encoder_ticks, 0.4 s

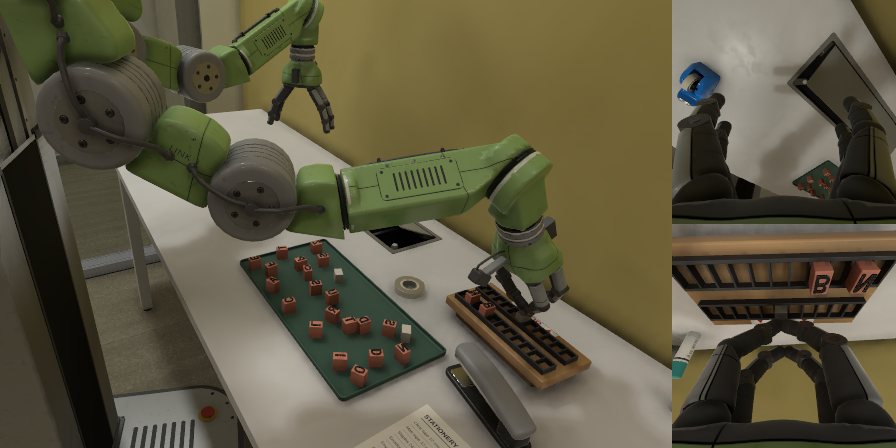R joints 6 11 36 54 36 -89 -85, 677 -221 76, 46 11 -88, -25 97 0, 0, tips 18 -8 147, 18 3 145, -18 6 147, -18 -6 147. L joints 34 -18 75 60 110 160 -135, 409 423 161, 0 0 -100, 87 -50 0, 126, tips 18 74 147, 18 -74 147, -18 -74 147, -18 74 147. Torso joints 692. Base. Camera 233 -717 504, 21 85 -48, 98 -21 6
2120,2169,2461,2663,2456,1039,1080,0,18,-8,147,18,3,145,-18,6,147,-18,-6,147,2438,1843,2905,2726,3297,3864,517,126,18,74,147,18,-74,147,-18,-74,147,-18,74,147,692,0,0,2048

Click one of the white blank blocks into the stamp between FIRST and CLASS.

2121,2173,2478,2662,2467,1008,1095,0,18,22,127,18,-35,116,-18,-35,115,-18,35,115,2440,1838,2910,2727,3297,3865,514,126,18,74,147,18,-74,147,-18,-74,147,-18,74,147,692,0,0,2048
